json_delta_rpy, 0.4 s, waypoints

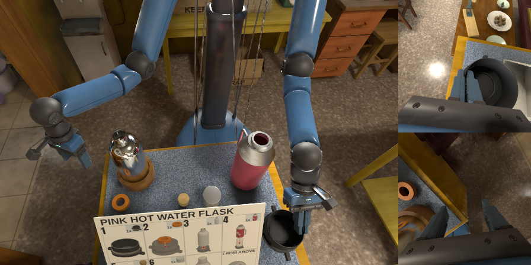R 467 -591 112, 9 -4 -100, -46 -89 0, 70. L 753 86 104, 64 1 -77, 2 -100 0, 7. Base. Camera 873 -241 797, -57 8 -82, 11 99 2

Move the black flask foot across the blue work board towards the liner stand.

{"right": {"position": {"x": -0.2, "y": 0.0, "z": 0.1}}, "left": {"position": {"x": -18.5, "y": 15.8, "z": 142.5}, "rotation": {"roll": 0.1, "pitch": -0.1, "yaw": 2.7}, "grip": 0.00}, "base": {"forward": 0.0, "left": -0.2, "turn_left": 0.0}}
